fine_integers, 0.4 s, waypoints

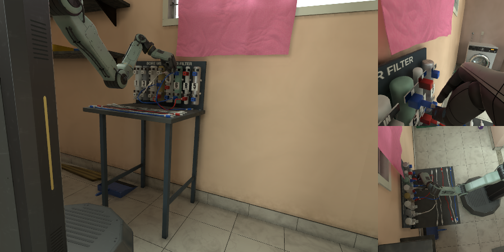R 755 -192 980, 52 -24 -82, -17 -97 18, 3, tips 19 40 148, 21 72 149, 8 52 89, -13 49 79. Base. Camera -565 -648 887, 95 23 -20, 24 -97 5
75475,-19164,97966,28017,-1668,8152,284,1932,4018,14834,2122,7217,14946,773,5208,8855,-1328,4857,7903,0,0,0

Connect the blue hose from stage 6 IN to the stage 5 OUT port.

71401,-21449,102038,28971,-1317,8443,365,1968,3989,14828,2153,7212,14963,743,5206,8887,-1330,4842,7934,3,0,0
